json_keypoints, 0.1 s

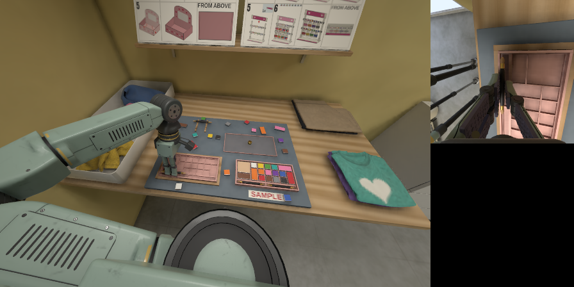R 492 211 859, -28 7 -96, 96 -1 -28, 8. Base. Camera 233 10 1344, 64 8 -76, 13 -99 0
{"arm": {"points": [524.7, 202.7, 973.9, 478.1, 210.7, 862.8, 505.0, 210.3, 855.0]}, "base": [0.0, 0.0, 0.000]}

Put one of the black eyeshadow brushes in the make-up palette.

{"arm": {"points": [526.1, 204.0, 969.5, 483.3, 211.3, 857.1, 502.6, 211.1, 851.6]}, "base": [-0.2, 0.2, 0.000]}
